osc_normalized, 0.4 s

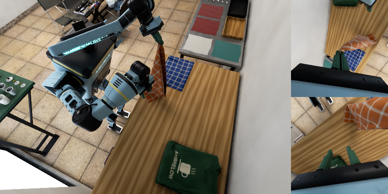R 495 -96 1137, 7 7 -100, 35 93 9, 45. L 500 114 1329, 55 0 -83, -83 -1 -55, 2. Base. Camera 697 -493 1852, -24 45 -86, 92 38 -5

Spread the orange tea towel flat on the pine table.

[0.024, -0.129, 0.023, 0.180, 0.207, -0.271, 0.19, 0.002, -0.009, 0.051, -0.003, -0.025, 0.000, 0.98, 0.000, 0.000, 0.000]
